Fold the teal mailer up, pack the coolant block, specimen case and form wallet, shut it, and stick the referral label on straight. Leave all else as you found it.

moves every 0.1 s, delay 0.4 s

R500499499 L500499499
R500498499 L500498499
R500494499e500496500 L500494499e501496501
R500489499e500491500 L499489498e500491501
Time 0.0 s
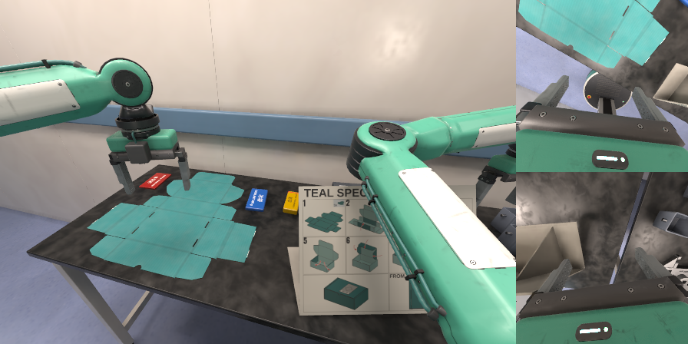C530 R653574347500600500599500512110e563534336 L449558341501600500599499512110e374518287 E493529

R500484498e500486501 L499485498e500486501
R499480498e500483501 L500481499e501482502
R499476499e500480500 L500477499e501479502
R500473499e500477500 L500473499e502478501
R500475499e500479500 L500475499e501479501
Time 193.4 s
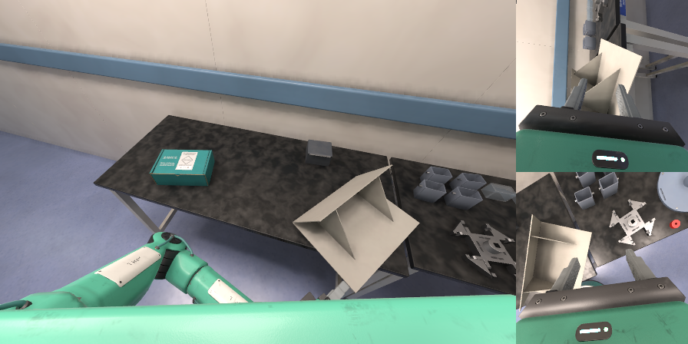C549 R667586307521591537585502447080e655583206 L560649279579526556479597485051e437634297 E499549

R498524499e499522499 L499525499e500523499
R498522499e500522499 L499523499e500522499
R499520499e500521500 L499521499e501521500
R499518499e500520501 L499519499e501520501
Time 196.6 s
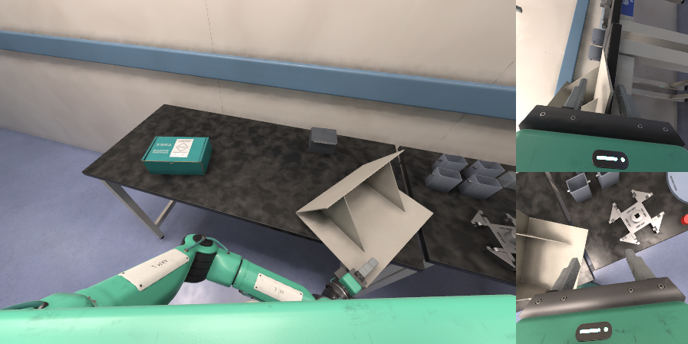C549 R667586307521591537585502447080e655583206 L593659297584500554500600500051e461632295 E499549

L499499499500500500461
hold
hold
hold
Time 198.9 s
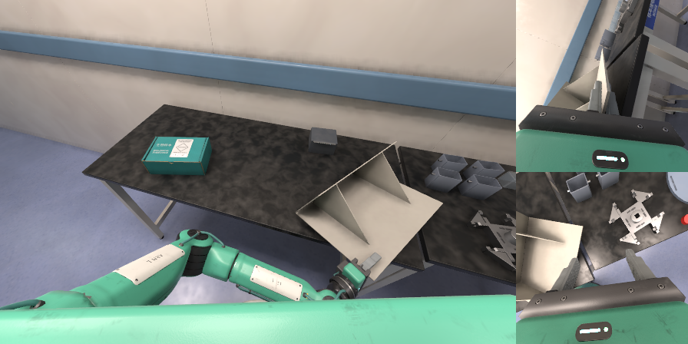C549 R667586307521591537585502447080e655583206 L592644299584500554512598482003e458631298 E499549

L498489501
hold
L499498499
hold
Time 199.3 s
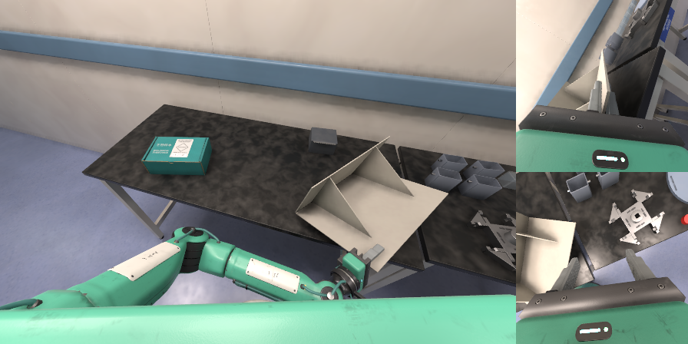C549 R667586307521591537585502447080e655583206 L590634301584499554521593470003e455630300 E499549

L497495500501501499500
L495489502499501497500
L490481503496501495500
L485475504494502493500
L480472504492503492500
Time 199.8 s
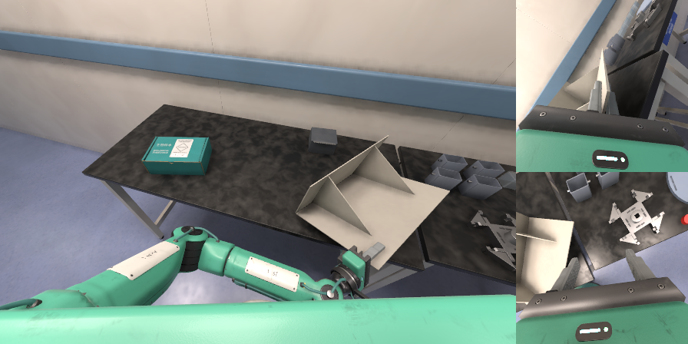C549 R667586307521591537585502447080e655583206 L590633301584499554522592468003e455630300 E499549

L475472505492504492500e475493511
L473473503492505493500
L472475503493506493500
L471477503493506493500
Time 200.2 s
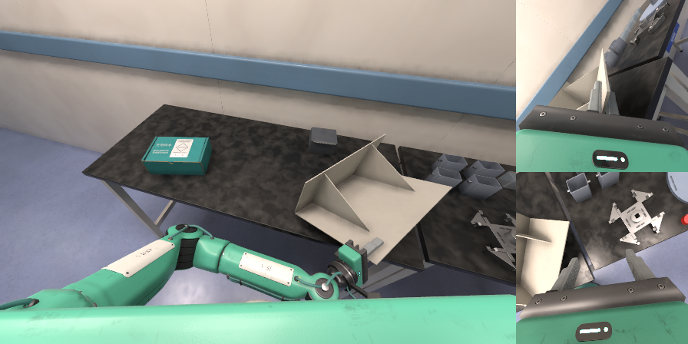C549 R667586307521591537585502447080e655583206 L586626303585498552526588460003e450629302 E499549

L469479504493506494500
L469479504492506494500
L469480505492507494500e464485506
L469481506493507495500
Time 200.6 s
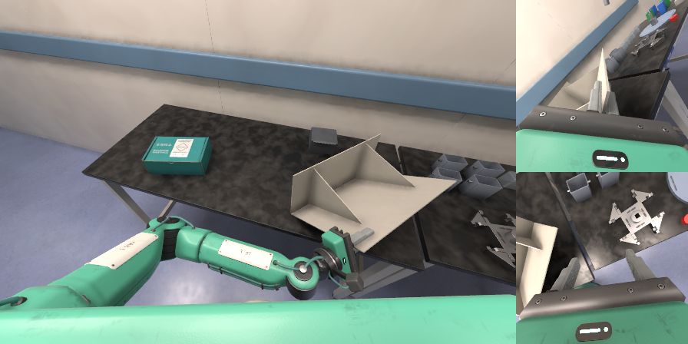C549 R667586307521591537585502447080e655583206 L575615305589498546530578445003e438626306 E499549

L469483507493507495500
L469483508492508495500
L469483510491508495500
L469483512491508496500
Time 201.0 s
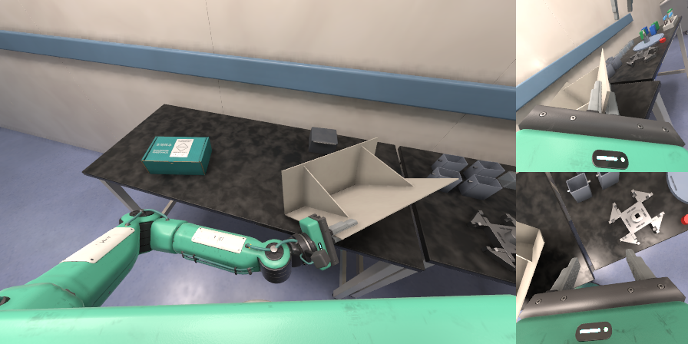C549 R668586307521591537585502447080e655583206 L563607307593497537529566431003e422620309 E499549

L470485514490508496500
L472486516490508496500
L473486519489508497500
L475487522488508498500
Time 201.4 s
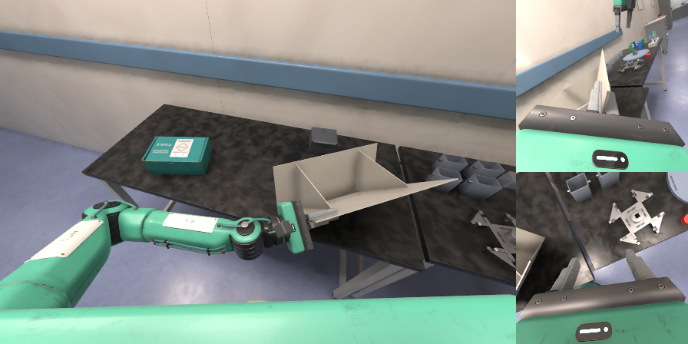C549 R668586307521591537585502447080e655583206 L550600311597496525523553419003e405612310 E499549

L477489525487508498500
L481491527486508498500
L484491530486507499500
L488493532485505500500
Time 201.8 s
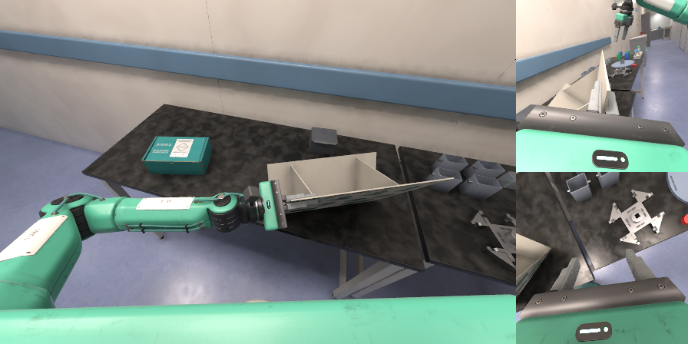C549 R668586307521591537585502447080e655583206 L538595318599496512513537408003e390601309 E499549

L492495534485503500500
L496498530487502500500
L498499523490501501500
L499499514494500500500
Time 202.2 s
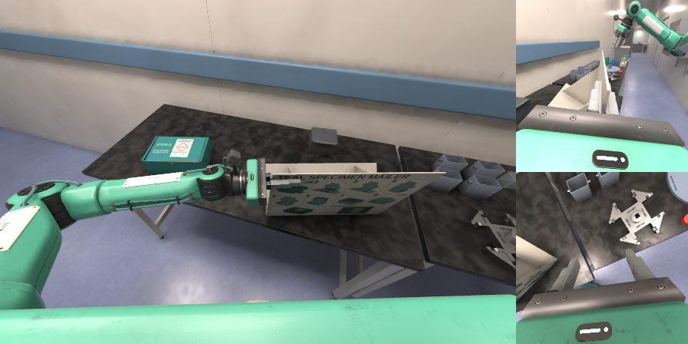C549 R668586307521591537585502447080e655583206 L529591330600495499500515401003e384591310 E499549

hold
L499499500500500500500
L499498499500500500500
hold
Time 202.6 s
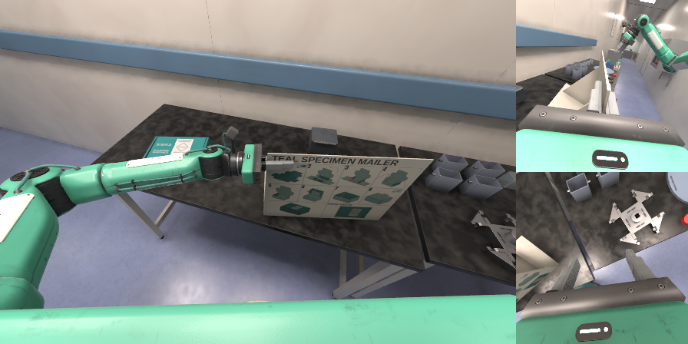C549 R668586306521591537585502447080e655583206 L527590343600495496495494400003e385584314 E499549

hold
L499501509495501500500
L500504520491501500500
L500505525490500500500
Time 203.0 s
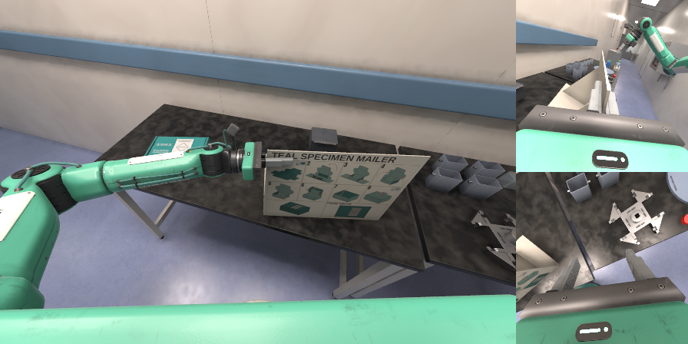C549 R668586306521591537585502447080e655583206 L528590345600495496496492400003e386583315 E499549

L501505524490499501500
L500505521491499501500
L500506519492499501500
L500506519492500501500
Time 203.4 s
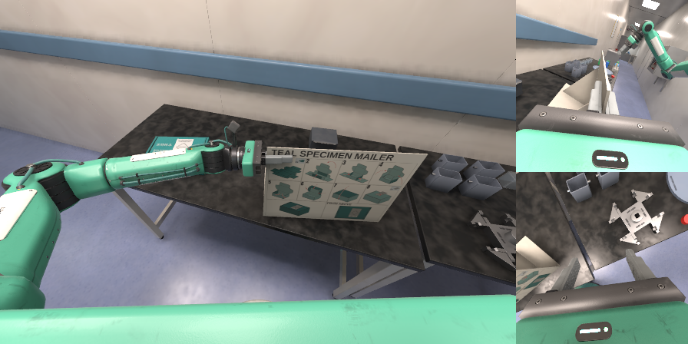C549 R668586306521591537585502447080e655583206 L528591349600495495494484401003e387582316 E499549

L500507518492500501500
L500506515493499502500
L500506512494499502500
L500506511496499501500
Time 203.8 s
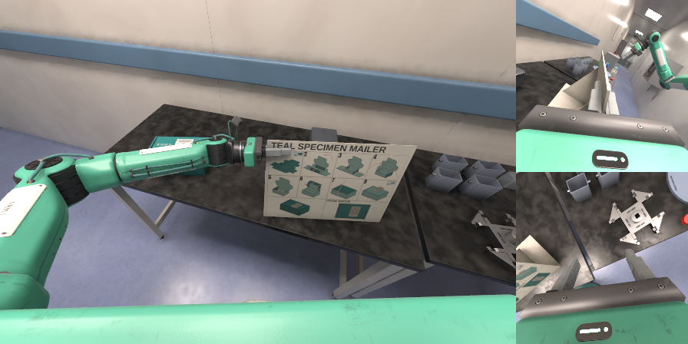C549 R668586306521591537585502447080e655583206 L528594359600494496494470405003e391581319 E499549

L500506510496499501500
L500505509496499502500
L500505508497500502500
L499505507498500501500
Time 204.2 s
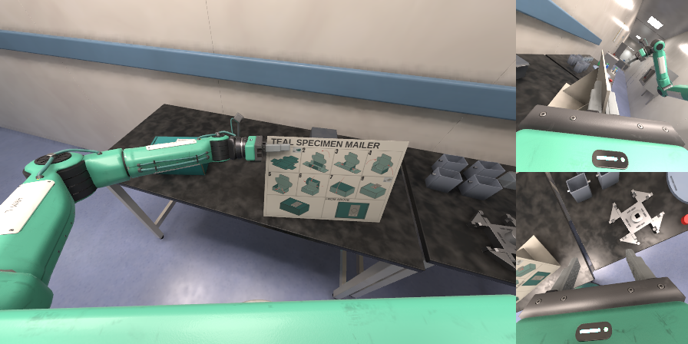C549 R668586306521591537585502447080e655583205 L528597366600495497495459409003e395580321 E499549

L499505505498500501500
L499503503
L499502501500499501500
hold
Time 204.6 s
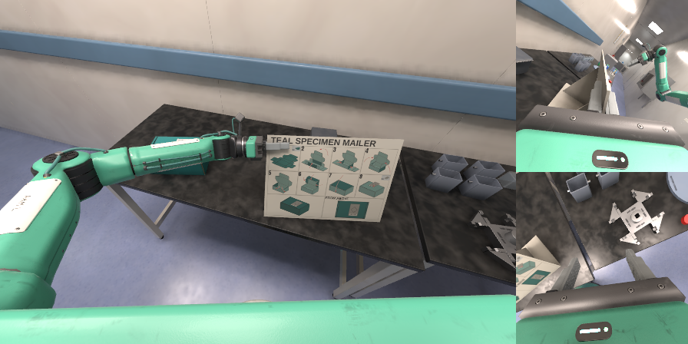C549 R668586306521591537585502447080e655583205 L529599371600494497495453412003e398580323 E499549

hold
L499499500501500500500
hold
L499499499
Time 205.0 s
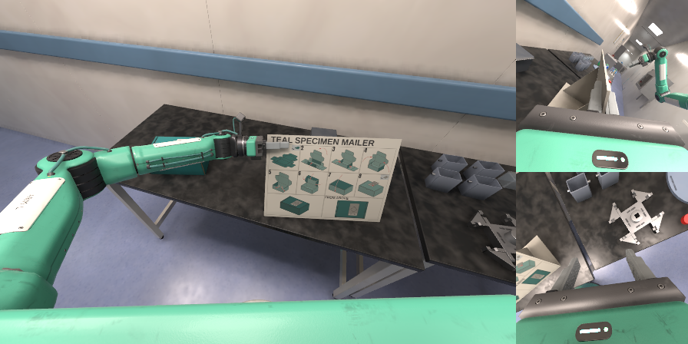C549 R668586307521591537585502447080e655583206 L529600372600495497495451413003e399580324 E499549

hold
hold
hold
L499498499
hold
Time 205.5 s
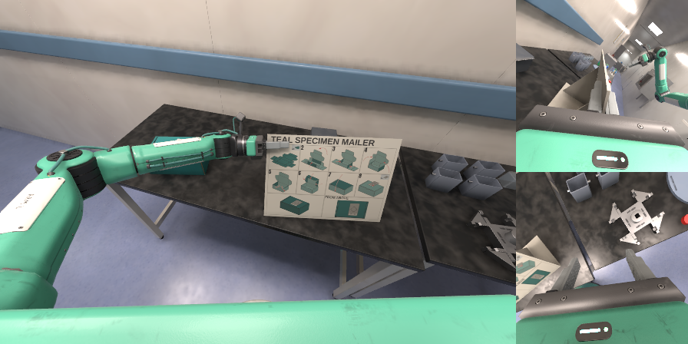C549 R668586306521591537585502447080e655583206 L529600372600495496494451413003e399580323 E499549

hold
L499499499500500500540
L499501499500500500540
L499502499500499501540
L499502499500499501519
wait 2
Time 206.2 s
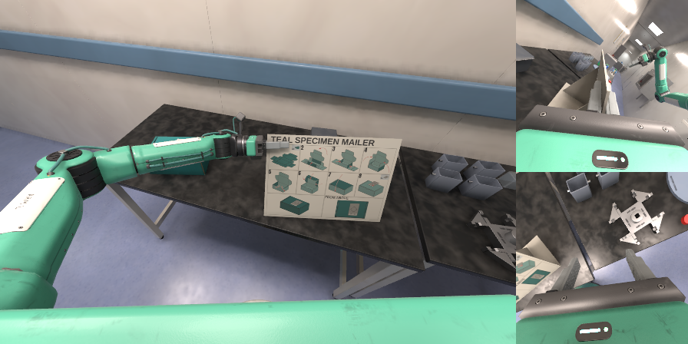C549 R668586306521591537585502447080e655583205 L529600372600495496494450413015e399580323 E499549

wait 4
L498498499
L491499499
L483500499
L479500499
L479500499
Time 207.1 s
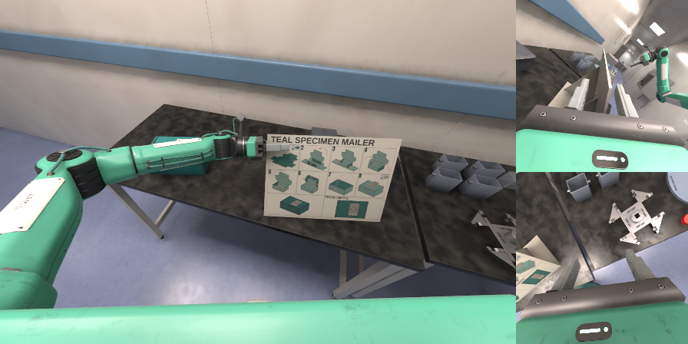C549 R668586306521591537585502447080e655583206 L529601372600496497496450413045e399580323 E499549

L480500500
L479500500
L473500500
L466500499
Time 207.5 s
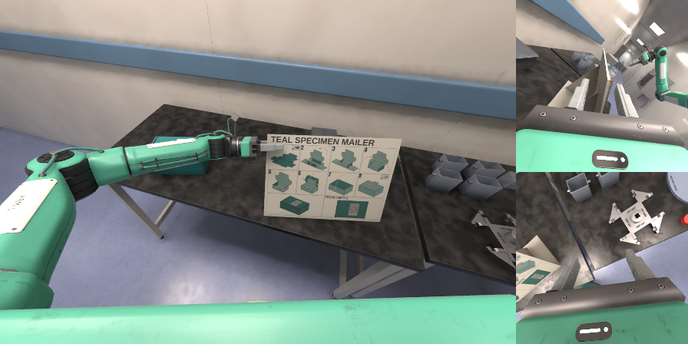C549 R668586306521591537585502447080e655583206 L523601372600496497496450413045e395579321 E499549

L464500495
L466499490
L473495478
L479492466
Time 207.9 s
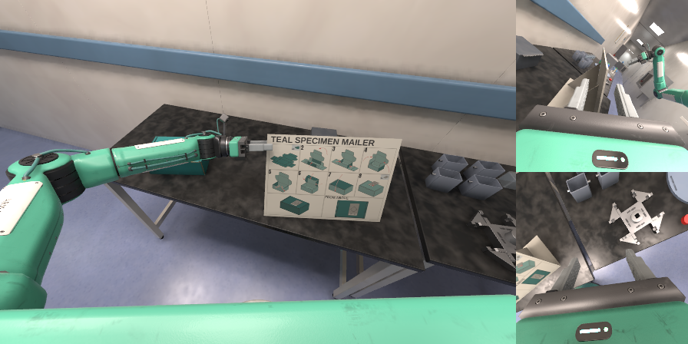C549 R668586306521591537585502447080e655583205 L514601373600496497496450413045e388578318 E499549

L482490459
L483489458
L484490460
L485491463
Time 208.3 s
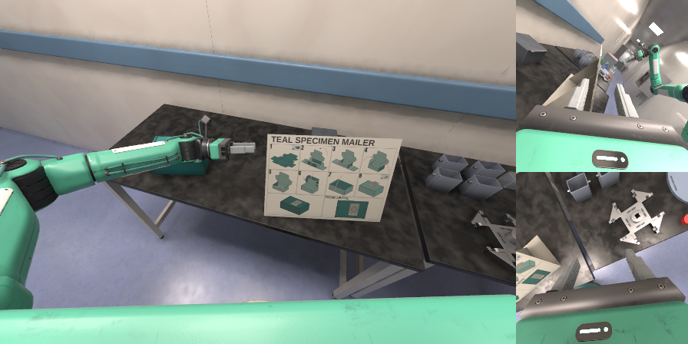C549 R668586306521591537585502447080e655583205 L500601368600496498496450413045e378576311 E499549

L489493472
L493496483
L497498492
L499499497
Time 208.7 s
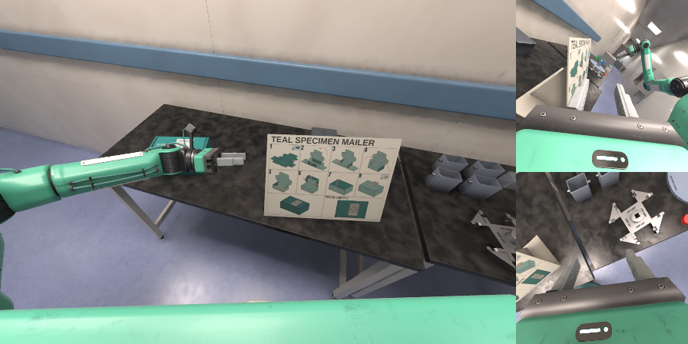C549 R668586306521591537585502447080e655583206 L493597352600496498496450413045e366574300 E499549

hold
hold
hold
hold
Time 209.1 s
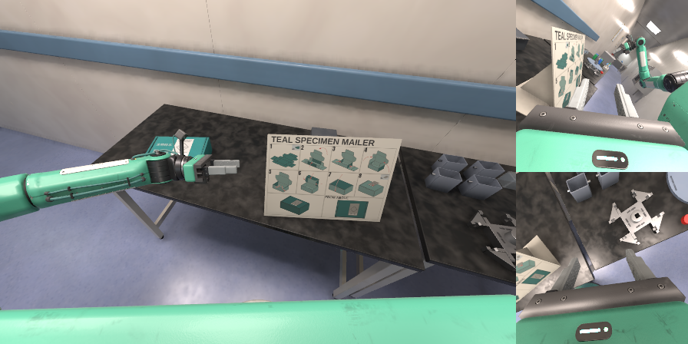C549 R668586307521591537585502447080e655583206 L490595344600496498496450413045e361573294 E499549

hold
hold
hold
hold
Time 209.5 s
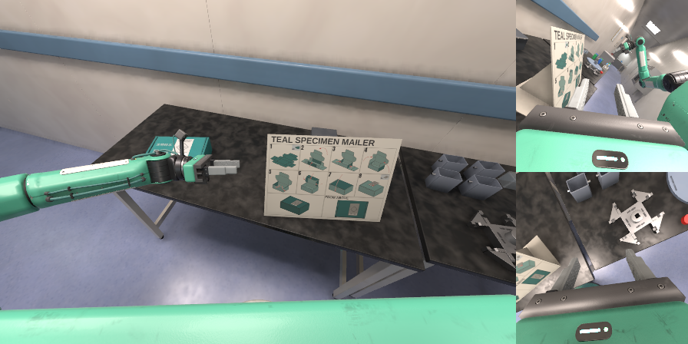C549 R668586307521591537585502447080e655583206 L490595344600496497496450413045e361573294 E499549

hold
hold
hold
hold
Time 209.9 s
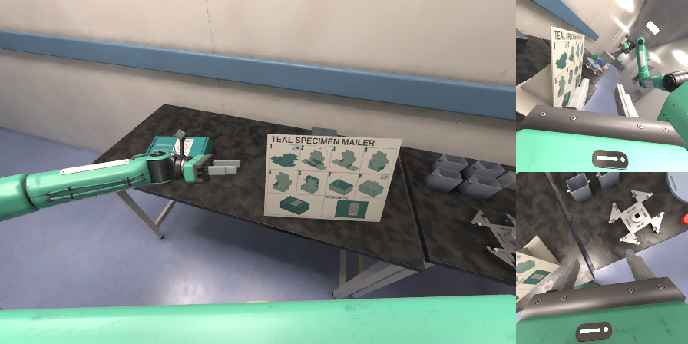C549 R668586307521591537585502447080e655583206 L490595344600496497496450413045e361573294 E499549

done
